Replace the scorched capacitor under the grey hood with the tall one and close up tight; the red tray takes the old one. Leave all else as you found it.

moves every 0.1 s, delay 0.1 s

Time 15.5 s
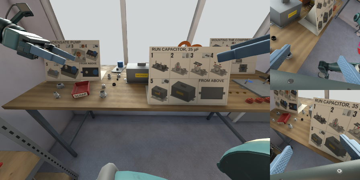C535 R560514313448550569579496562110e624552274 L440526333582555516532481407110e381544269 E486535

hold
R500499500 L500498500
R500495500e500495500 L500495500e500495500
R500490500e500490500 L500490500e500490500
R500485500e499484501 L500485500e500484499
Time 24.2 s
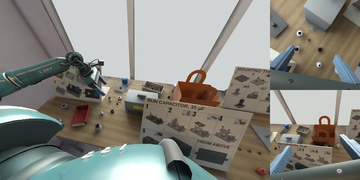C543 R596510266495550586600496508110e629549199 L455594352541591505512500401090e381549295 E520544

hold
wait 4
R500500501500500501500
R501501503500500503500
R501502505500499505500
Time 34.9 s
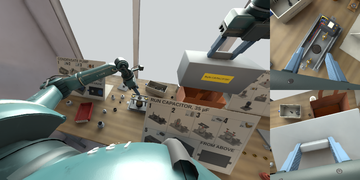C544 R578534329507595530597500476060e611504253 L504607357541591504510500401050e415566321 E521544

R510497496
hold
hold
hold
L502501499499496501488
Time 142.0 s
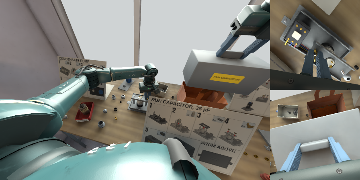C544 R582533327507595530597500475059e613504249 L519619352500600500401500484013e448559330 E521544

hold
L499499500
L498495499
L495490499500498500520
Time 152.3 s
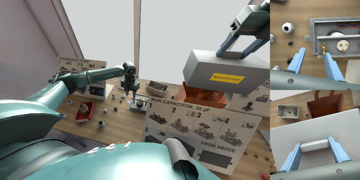C544 R582533327507595530597500475059e613504249 L490618356500600501587500451044e422563325 E521544

L488500512500493501500
L495500515500493501500
L502500515500493500500
L506500514500493500500
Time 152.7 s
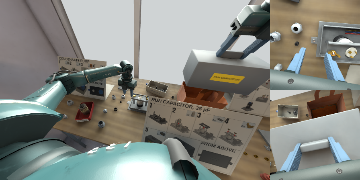C544 R582532327508595530597500475059e613504249 L487618360500600500592500461044e421562324 E521544

L510500513500492500500
L514500507500492500500
L517500499501493499500
L516499492501493499500
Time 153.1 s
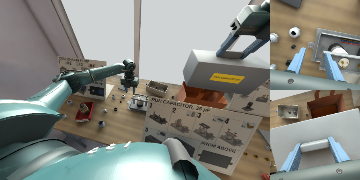C544 R582533327508595530597500475059e613504249 L491618364499600499596501471043e426563326 E521544

L511500485500493499500
L504500481500493500500
L498500480500493500500
L495500480499493500500
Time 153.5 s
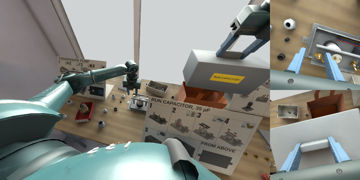C544 R582533327507595530597500475059e613504249 L494618359500600501598500482044e427564326 E521544

L490500485500493500500
L485501492500493500500
L482501499500493500500
L483501505499492500500
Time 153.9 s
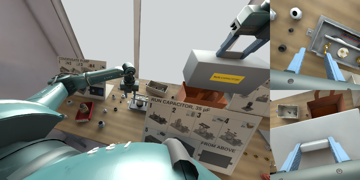C544 R582533327507595530597500475059e613504249 L490618354501600501600499492044e421565324 E521544

L488500510499492501500
L496500514500493501500
L501500517501493500500
L503500518501492500500
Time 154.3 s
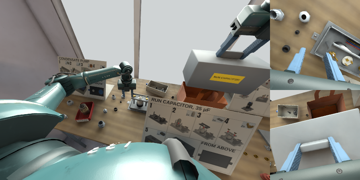C544 R582533327507595530597500475059e613504249 L486619358500600500600500502044e419564323 E521544

L509500512500492500500
L516500505500493500500
L517499497500493500500
L516499490500493500500
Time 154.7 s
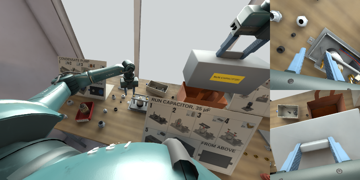C544 R582532327508595530597500475059e613504249 L490619362500600500599500513043e424565325 E521544

L512500485501493499500
L508500483500493499500
L504500488
L501500495
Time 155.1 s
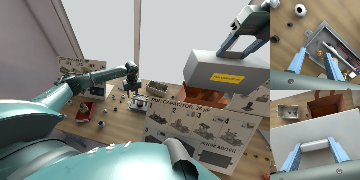C544 R582532327507595530597500475059e613504249 L495618356500600500597500524044e426566325 E521544

L500500499500500500500
L499500500
L499500499
L498500492500497500500
